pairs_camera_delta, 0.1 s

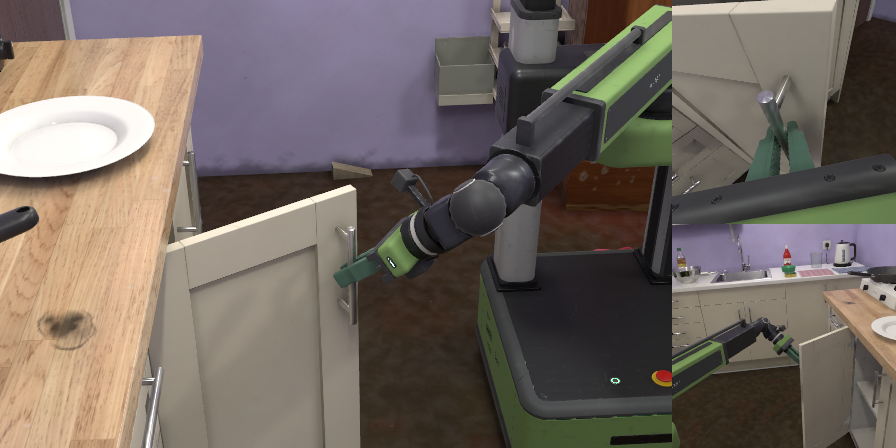R 17 73 1463, -65 37 66, 48 -46 74, 12. Camera 1571, -2 -85 -52

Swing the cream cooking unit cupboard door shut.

position x=-37 y=-28 z=+49 rotation rx=-0.1 ry=-3.2 rz=-1.9 grip=-12
